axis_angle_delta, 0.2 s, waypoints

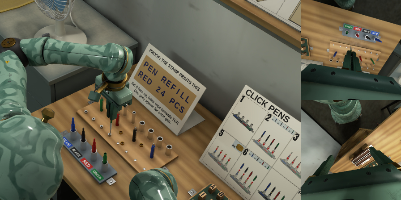R 349 6 243, 0 0 -100, 0 100 0, 110. L 345 449 215, 0 1 -100, -50 87 1, 4. Base. Camera 166 -477 1159, 22 70 -68, 97 -21 10

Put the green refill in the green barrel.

right position: 0.0 0.0 0.0; rotation: 0.59 -0.81 0.06 0.1
left position: -1.6 -3.7 -0.6; rotation: -0.82 0.57 -0.03 0.7; gripper: 0.0
base: 0.0 0.0 0.0
